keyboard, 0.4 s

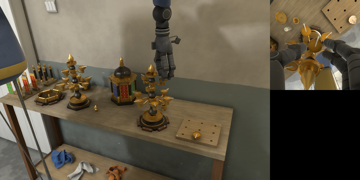R 107 384 940, 2 100 0, 31 -1 -95, 36, tips 0 -30 177, 15 29 178, -15 29 178. Camera 643, -3 44 90, 100 6 0

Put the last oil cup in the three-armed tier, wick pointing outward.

> d29 r17 s26 e22 x1
